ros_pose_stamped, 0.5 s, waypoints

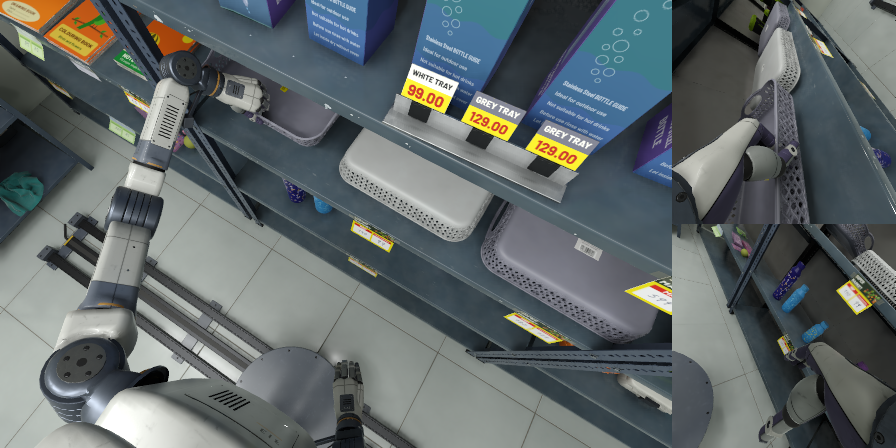R 196 -127 682, 10 1 -99, 84 54 9, 96, tips 15 -12 123, 21 106 124, 4 106 125, -13 107 122, -28 104 102. L 699 387 977, 36 4 -93, -24 97 -5, 0, tips 41 -60 114, 20 -38 119, 5 -42 121, -12 -47 119, -27 -52 109. Base. Camera 276 -83 1767, 29 17 -94, 47 -88 -2
right_pose: {position: {x: 0.1964, y: -0.1273, z: 0.6820}, orientation: {x: 0.479, y: 0.876, z: 0.028, w: 0.044}}
right_gripper: {position: 0.0960}
right_thumb: {thumb_x: 0.0149, thumb_y: -0.0121, thumb_z: 0.1231}
right_index: {index_x: 0.0211, index_y: 0.1057, index_z: 0.1242}
right_middle: {middle_x: 0.0040, middle_y: 0.1063, middle_z: 0.1253}
right_ring: {ring_x: -0.0125, ring_y: 0.1067, ring_z: 0.1216}
right_little: {little_x: -0.0281, little_y: 0.1044, little_z: 0.1022}
left_pose: {position: {x: 0.6992, y: 0.3874, z: 0.9766}, orientation: {x: -0.125, y: 0.975, z: -0.004, w: 0.184}}
left_gripper: {position: 0.0000}
left_thumb: {thumb_x: 0.0405, thumb_y: -0.0604, thumb_z: 0.1138}
left_index: {index_x: 0.0197, index_y: -0.0380, index_z: 0.1189}
left_middle: {middle_x: 0.0050, middle_y: -0.0424, middle_z: 0.1210}
left_ring: {ring_x: -0.0117, ring_y: -0.0470, ring_z: 0.1194}
left_little: {little_x: -0.0272, little_y: -0.0516, little_z: 0.1088}
base: {forward: 0.0000, left: 0.0000, turn_left: 0.000}

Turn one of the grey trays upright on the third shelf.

right_pose: {position: {x: 0.1962, y: -0.1271, z: 0.6827}, orientation: {x: 0.476, y: 0.878, z: 0.028, w: 0.044}}
left_pose: {position: {x: 0.6987, y: 0.3913, z: 0.9239}, orientation: {x: -0.125, y: 0.974, z: -0.004, w: 0.189}}
left_gripper: {position: 0.0002}
left_thumb: {thumb_x: 0.0205, thumb_y: -0.0688, thumb_z: 0.1106}
left_index: {index_x: 0.0198, index_y: -0.0377, index_z: 0.1186}
left_middle: {middle_x: 0.0051, middle_y: -0.0423, middle_z: 0.1215}
left_ring: {ring_x: -0.0117, ring_y: -0.0468, ring_z: 0.1198}
left_little: {little_x: -0.0277, little_y: -0.0514, little_z: 0.1088}
base: {forward: -0.0003, left: -0.0004, turn_left: 0.001}
